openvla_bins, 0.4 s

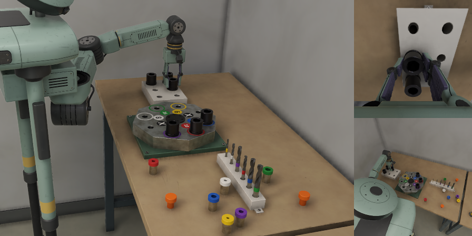R -19 -156 1910, -5 89 45, -96 8 -28, 43. Base. Camera 787, 5 -89 -44

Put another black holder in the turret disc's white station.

129 113 121 128 128 128 71 128 128 128
